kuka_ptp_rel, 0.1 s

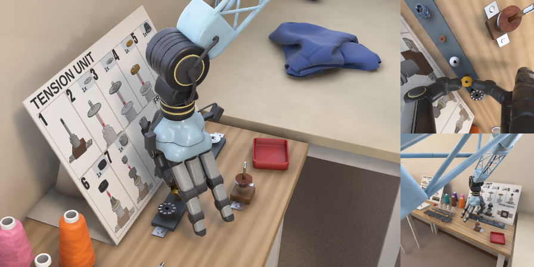R joints 37 58 49 102 121 -49 83, 733 -32 37, 0 0 -100, -74 67 -1, 18, tips 0 -23 158, 30 113 166, 0 19 160, -30 111 167. Torso joints 481. Camera 532 808 778, 15 -80 -58, -98 -20 2

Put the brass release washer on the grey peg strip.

PTP_REL {A1 -0.05, A2 0.03, A3 -0.04, A4 0.03, A5 -0.05, A6 0.05, A7 0.08}
GRIP(3.3)
